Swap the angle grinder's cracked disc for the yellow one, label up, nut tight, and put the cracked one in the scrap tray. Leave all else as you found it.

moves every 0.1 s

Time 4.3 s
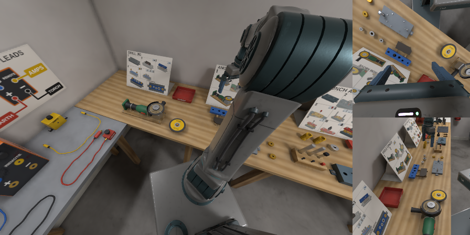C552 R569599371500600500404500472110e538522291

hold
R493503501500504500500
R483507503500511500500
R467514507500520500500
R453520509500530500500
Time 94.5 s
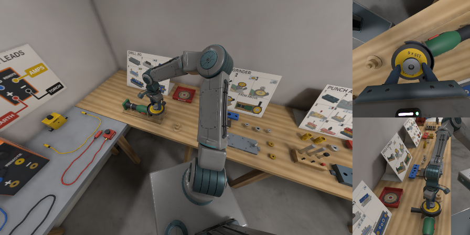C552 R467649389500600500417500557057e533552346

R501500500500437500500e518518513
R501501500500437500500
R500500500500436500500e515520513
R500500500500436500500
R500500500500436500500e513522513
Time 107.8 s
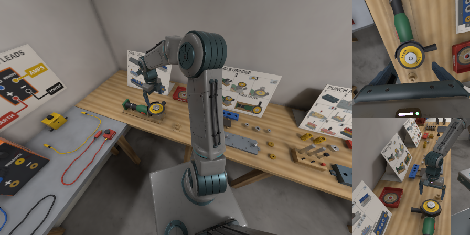C552 R466631389500600500551500586110e516536326

hold
hold
hold
hold
hold
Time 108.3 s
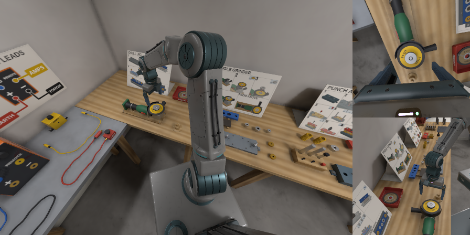C552 R466631389500600500551500586110e516536326

hold
hold
hold
hold
hold
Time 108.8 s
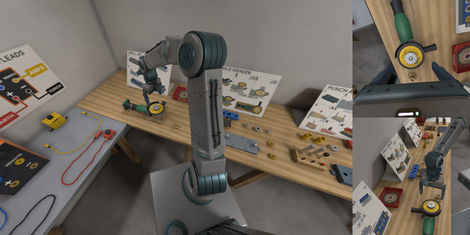C552 R466631389500600500551500586110e516536326

done
